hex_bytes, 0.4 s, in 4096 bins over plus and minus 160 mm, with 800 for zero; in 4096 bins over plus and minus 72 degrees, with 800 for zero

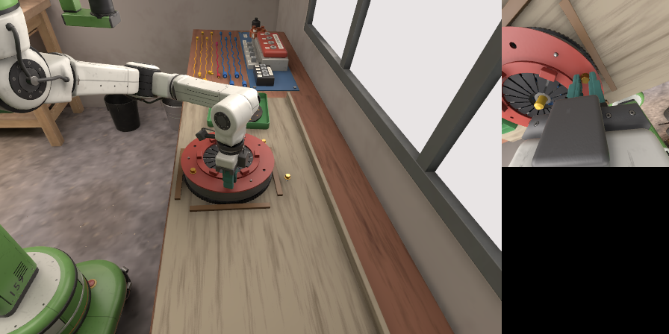R -26 583 568, 0 100 0, -28 0 -96, 17. Base. Camera 696, 4 68 73, 100 -6 0

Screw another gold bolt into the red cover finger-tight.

8017FB7F88017FF89BECF800800800
